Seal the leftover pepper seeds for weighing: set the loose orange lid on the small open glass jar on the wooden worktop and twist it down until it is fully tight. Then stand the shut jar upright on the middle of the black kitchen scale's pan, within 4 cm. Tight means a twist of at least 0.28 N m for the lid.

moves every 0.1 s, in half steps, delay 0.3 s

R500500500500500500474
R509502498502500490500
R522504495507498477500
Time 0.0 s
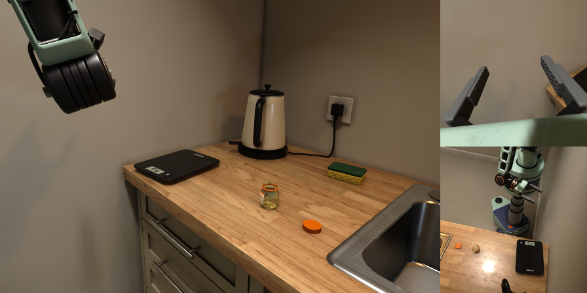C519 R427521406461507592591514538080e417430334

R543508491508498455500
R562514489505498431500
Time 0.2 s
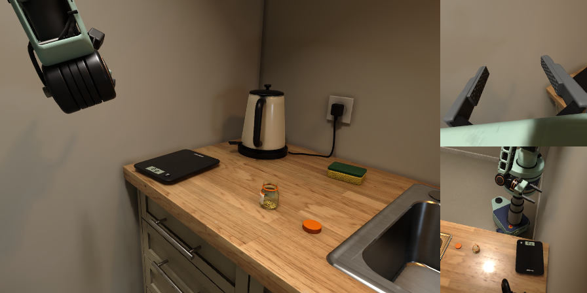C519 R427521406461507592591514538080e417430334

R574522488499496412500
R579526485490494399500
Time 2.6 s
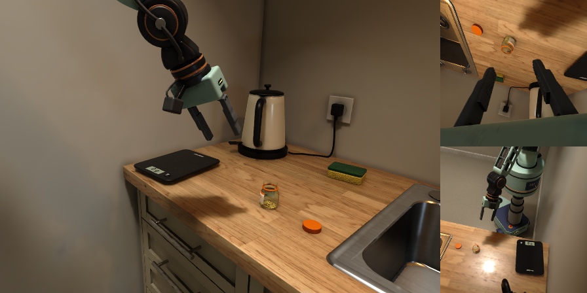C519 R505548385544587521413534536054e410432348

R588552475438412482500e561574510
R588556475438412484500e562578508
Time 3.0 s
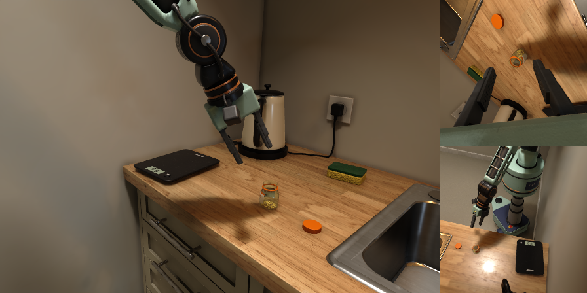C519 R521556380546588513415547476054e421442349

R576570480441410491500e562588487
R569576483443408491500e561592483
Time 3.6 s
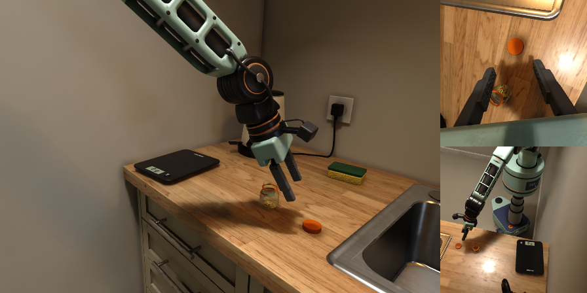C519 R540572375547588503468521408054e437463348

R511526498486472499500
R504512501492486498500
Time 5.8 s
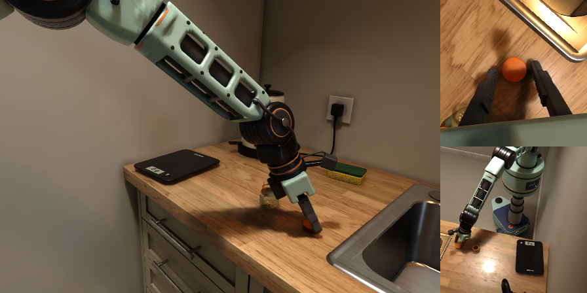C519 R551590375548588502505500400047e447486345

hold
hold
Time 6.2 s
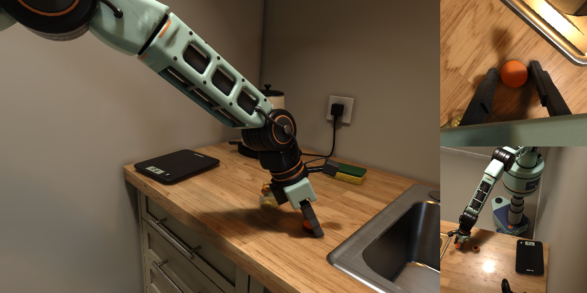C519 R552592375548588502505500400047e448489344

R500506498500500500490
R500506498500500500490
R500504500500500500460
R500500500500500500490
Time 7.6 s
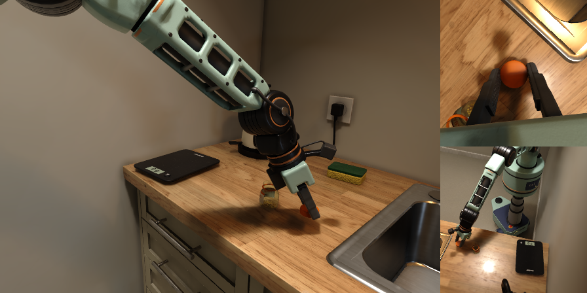C519 R549582378548587504509500400035e446480344

R416476565500474500500
R433492552500480500500
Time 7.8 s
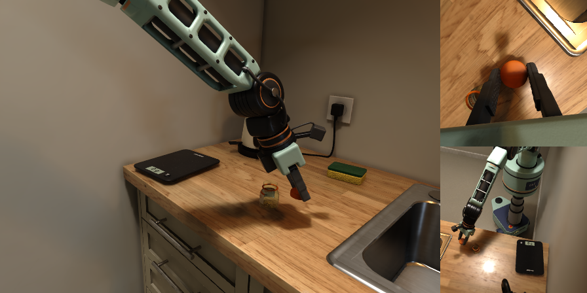C519 R543575382547588508517500401035e443471344

R453504535500486502500
R473510521500492502500
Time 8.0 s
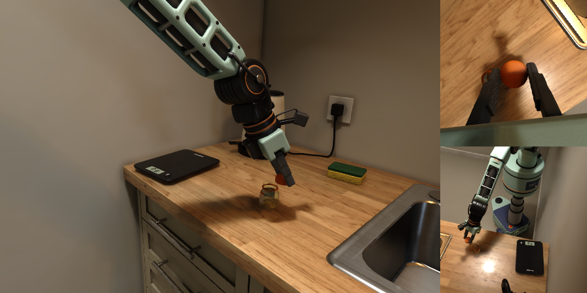C519 R536571388547588512525500403035e439464345

hold
hold
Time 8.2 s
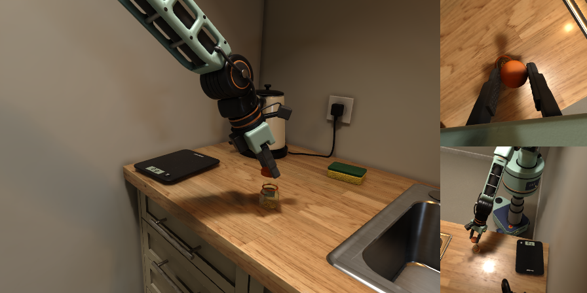C519 R529570393546588515532500405035e437460346

R498500502
hold
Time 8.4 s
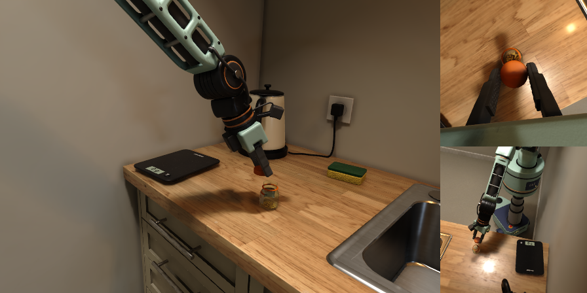C519 R527571396545588516535500406035e436460346

hold
hold
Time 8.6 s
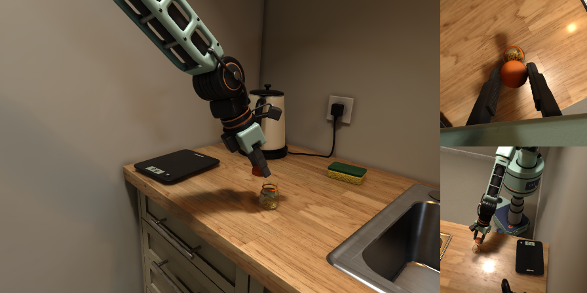C519 R526571396545588517535500406035e436460347

R500498498
R501498494
hold
R501498494
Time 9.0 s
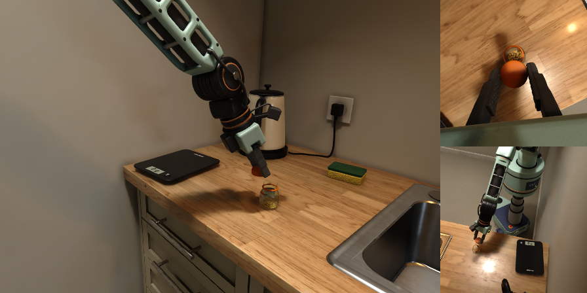C519 R526571396545588517535500406035e436460347

hold
hold
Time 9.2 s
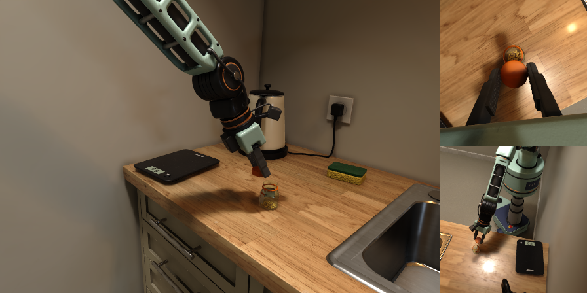C519 R526571396545588517535500406035e436460347

R500500500
hold
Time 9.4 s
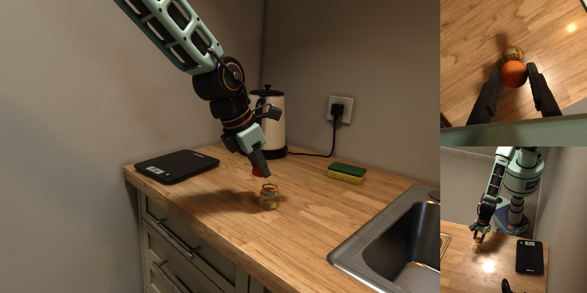C519 R526571395545588517535500406035e436460346

R502500500
R509506504
R519512508
R526520512
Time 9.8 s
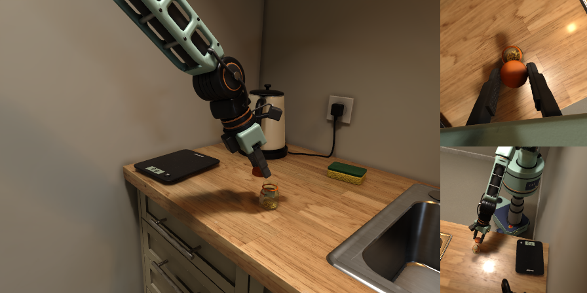C519 R526571395545588517535500406035e436460346

R530524513
R524524510
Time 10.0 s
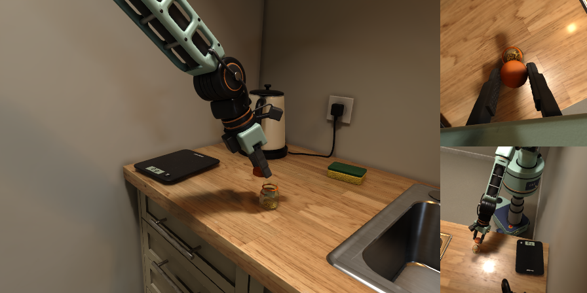C519 R527571396545588517535500406035e436460346

R519520506
R509514504
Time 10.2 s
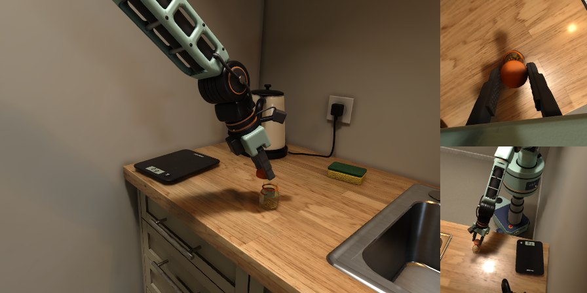C519 R529573397544588516535500406035e438463347

hold
hold
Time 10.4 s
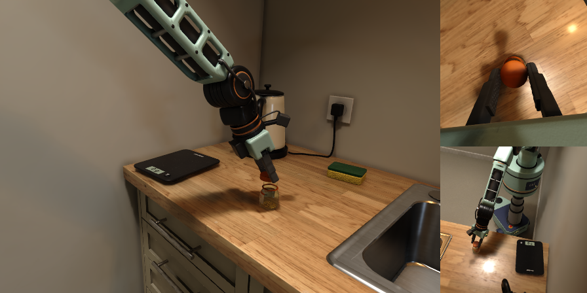C519 R531575398544588517535500406035e439466347

hold
R502500500
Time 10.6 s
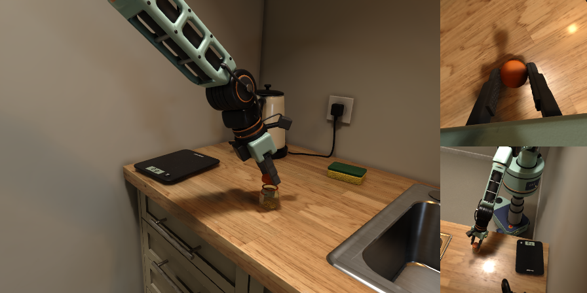C519 R532577398545588517535500406035e440468347

R505502503
R505506503
R503508503
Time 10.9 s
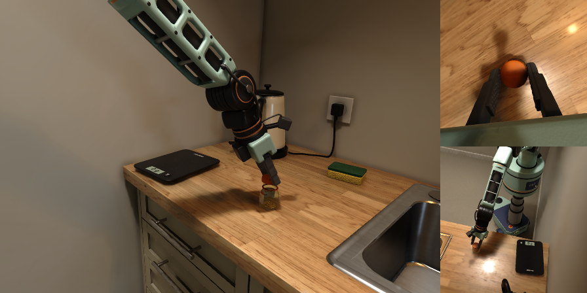C519 R532577398545588517535500406035e440469347

R500510500
R500512500
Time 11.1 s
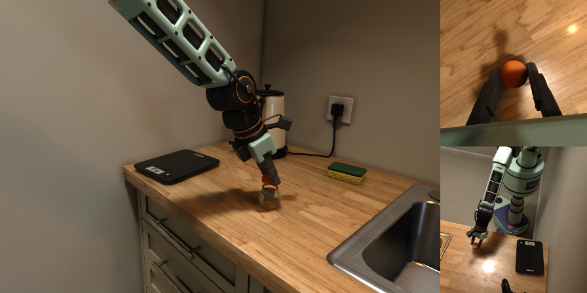C519 R533577398545588517535500406035e440469347

hold
R498512498500498500500
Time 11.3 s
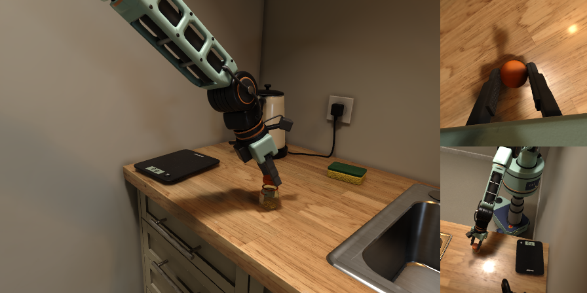C519 R533578399545588516535500406035e441470348

hold
hold
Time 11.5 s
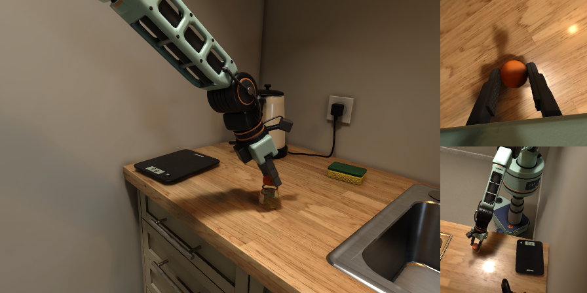C519 R533578399545588517535500406035e441470348

hold
R500504498
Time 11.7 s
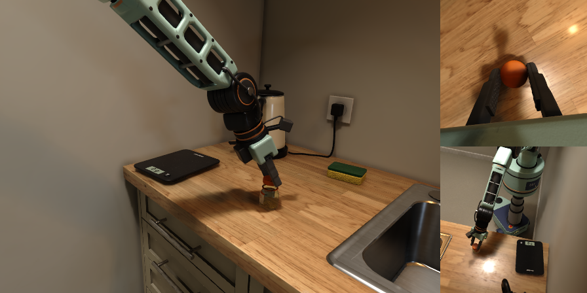C519 R533578399545588517535500406035e441471347

R498498498
R498496498
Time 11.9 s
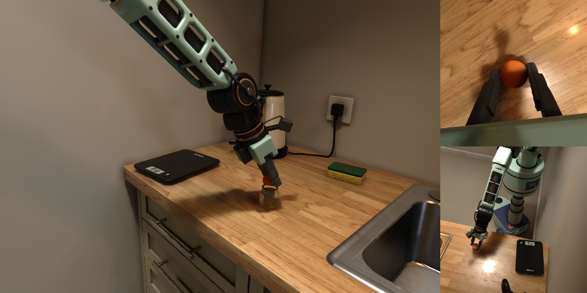C519 R533578399545588518536500407035e441470347

hold
R498498500
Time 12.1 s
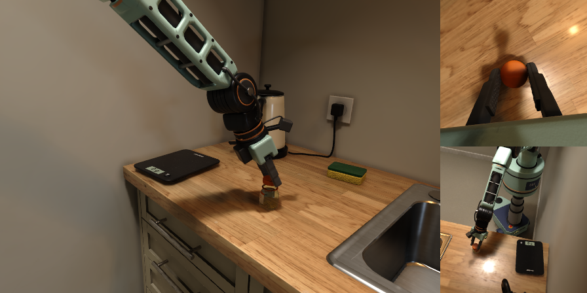C519 R533578399545588518536500407035e441470347

R500502500
R500508500
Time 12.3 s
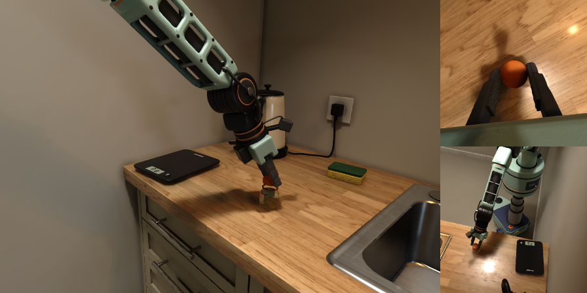C519 R533578399545588517536500407035e441470347

R500510498
hold
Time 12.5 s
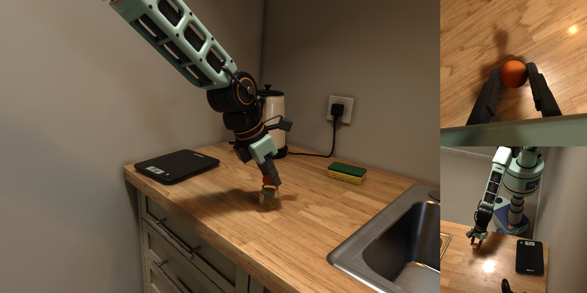C519 R533578399545588517536500407035e441470347

hold
R500502500
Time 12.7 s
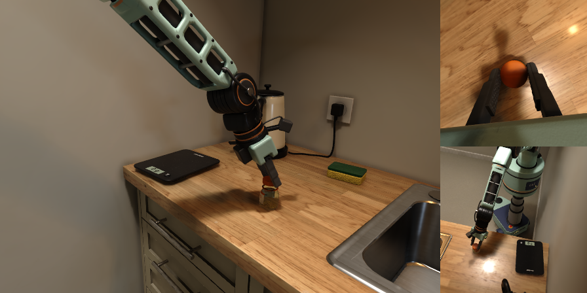C519 R533578399545588517536500407035e441470347

hold
hold
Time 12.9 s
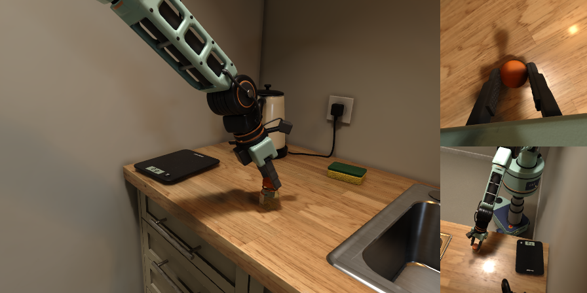C519 R533579399545588517536500407035e441471347

R500506498500508500500
R500510498500518500500
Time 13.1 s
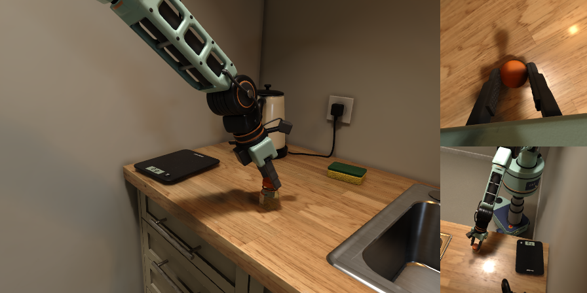C519 R533579399545588517536500407035e441471347

R501512496500532500500
R501514494500542500500
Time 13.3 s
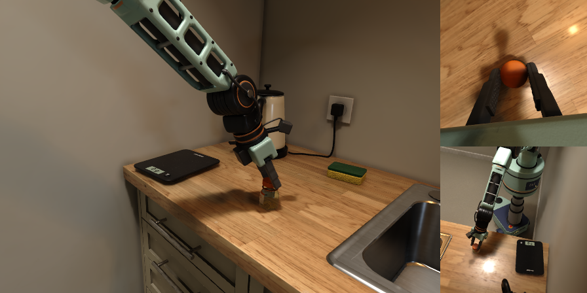C519 R533579399545588517536500407035e441471347

R499514494500548502500
R497514493500550502500
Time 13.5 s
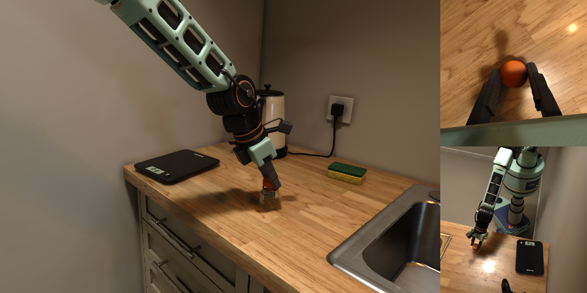C519 R533579399546588515531500405035e440471349

R499514494500552502500
R497514493500552502500
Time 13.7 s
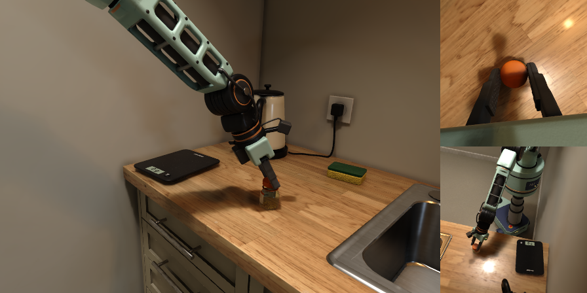C519 R533579398548587510520500402035e438472353

R497514493500552502500
R497514493500552502500
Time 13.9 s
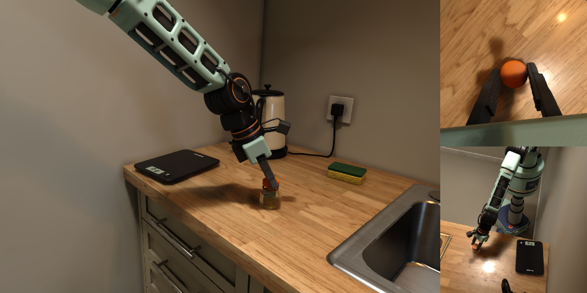C519 R533579398548587503506500400035e436473358

R497514493500552500500
R495514493500552500500
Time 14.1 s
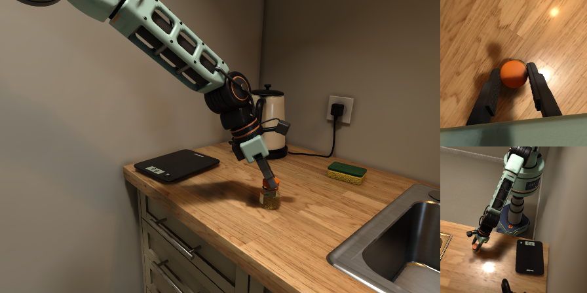C519 R533579397548588496491500400035e434476362

R495514495500552500500
R495512495502550502500
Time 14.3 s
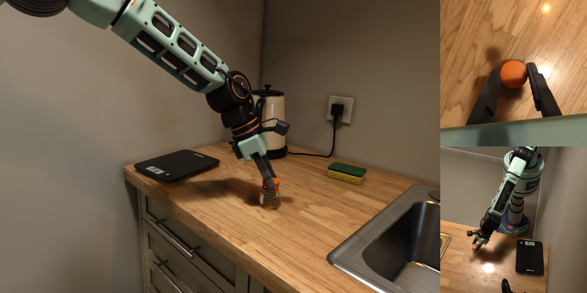C519 R533579397547588489477500403035e432479365

R497512495502544502500
R497510497502534502500
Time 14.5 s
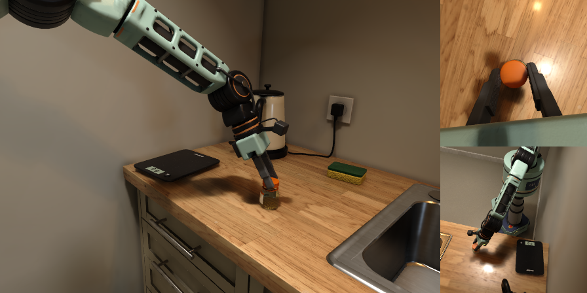C519 R533579396545587482463500407035e432483367

R498508498500522500500
hold
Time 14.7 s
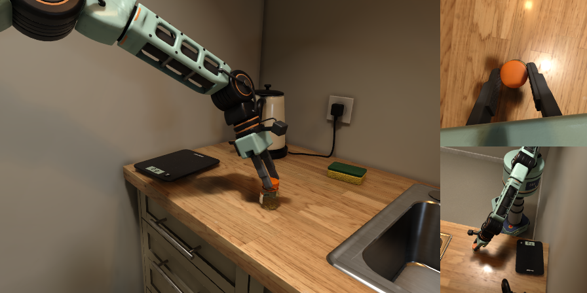C519 R533579396542588476450500413035e432487368

R498508500
hold
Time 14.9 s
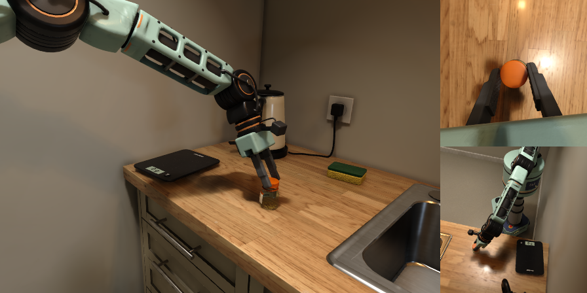C519 R533579396539588472442500418035e433491369

hold
R494494499502496502500
